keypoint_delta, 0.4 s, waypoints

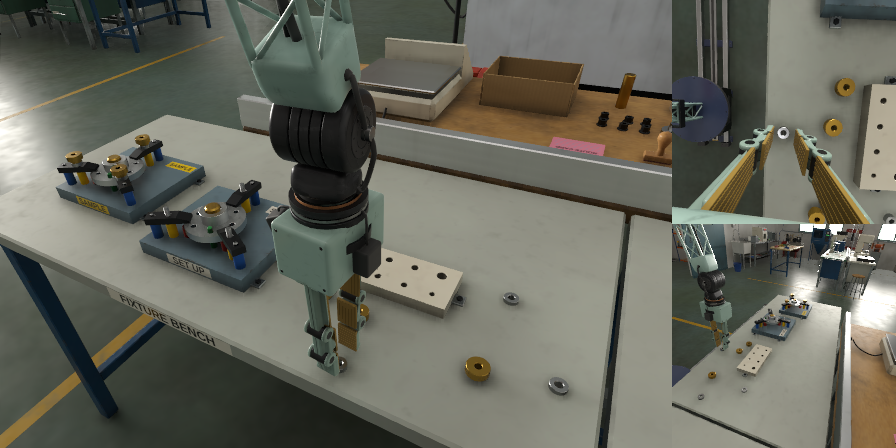R -22 534 445, 0 100 0, 57 0 82, 41. Base. Camera 579, -3 58 81, 100 5 0

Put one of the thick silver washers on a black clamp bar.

R499518500501501500502501499 B500500500
